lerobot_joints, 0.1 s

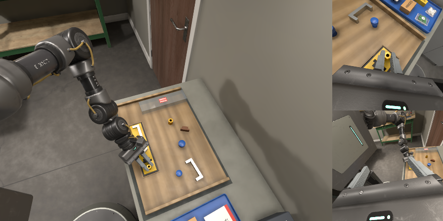R joints 70 33 -46 116 -65 42 -108, 373 -42 466, -51 79 -34, 85 52 -5, 110. L joints 45 68 -111 115 14 -12 -129, 381 290 44, 50 -55 -67, -74 -67 0, 16. Torso joints 913. Camera 395 80 799, 11 52 -85, 99 -15 4
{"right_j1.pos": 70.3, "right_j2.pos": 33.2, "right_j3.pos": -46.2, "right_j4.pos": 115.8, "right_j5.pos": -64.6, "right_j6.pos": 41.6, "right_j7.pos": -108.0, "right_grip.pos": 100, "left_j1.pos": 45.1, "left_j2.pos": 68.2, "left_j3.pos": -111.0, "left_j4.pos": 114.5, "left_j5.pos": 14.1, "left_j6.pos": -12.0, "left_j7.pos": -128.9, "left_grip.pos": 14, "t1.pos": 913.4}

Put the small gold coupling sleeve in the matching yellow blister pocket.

{"right_j1.pos": 70.3, "right_j2.pos": 33.1, "right_j3.pos": -46.2, "right_j4.pos": 115.7, "right_j5.pos": -64.6, "right_j6.pos": 41.7, "right_j7.pos": -108.0, "right_grip.pos": 100, "left_j1.pos": 45.2, "left_j2.pos": 68.1, "left_j3.pos": -111.0, "left_j4.pos": 114.2, "left_j5.pos": 13.7, "left_j6.pos": -11.4, "left_j7.pos": -129.0, "left_grip.pos": 24, "t1.pos": 913.3}
